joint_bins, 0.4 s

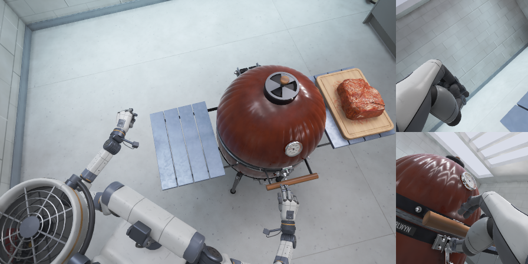R joints 21 60 -62 58 42 62 35, 488 -332 895, 75 49 -46, 46 12 88, 49, tips 15 15 124, 23 79 125, 7 79 125, -10 41 67, -21 39 60. L joints -51 55 47 120 11 -26 58, 417 473 1037, 63 21 -75, -71 -25 -66, 0, tips 21 -44 80, 18 -46 124, 6 -44 74, -10 -40 66, -22 -38 60. Torso joints 610. Camera 144 -170 2108, 30 27 -91, 53 -84 -7

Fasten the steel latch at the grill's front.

112 137 135 152 166 114 172 97 128 131 128 128 123 128 128 123 128 128 128 128 128 128 128 128 128 128 128 128 128 128 0 128 128 128 128 128 128 128 128 128 128 128 128 128 128 128 128
